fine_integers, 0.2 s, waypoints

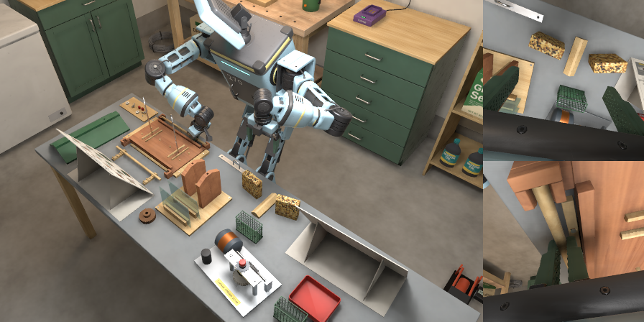R 354 -115 28, 0 -43 -90, 100 0 0, 11. L 404 366 314, 0 0 -100, -8 100 0, 110. Base. Camera 1324 1120 1440, -51 -48 -72, -67 74 -3
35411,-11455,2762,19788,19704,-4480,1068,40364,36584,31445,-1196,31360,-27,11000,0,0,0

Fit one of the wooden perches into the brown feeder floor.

35407,-11459,2763,19833,19806,-4408,2068,40313,36503,31446,-1070,31367,-7,11000,-9,3,3
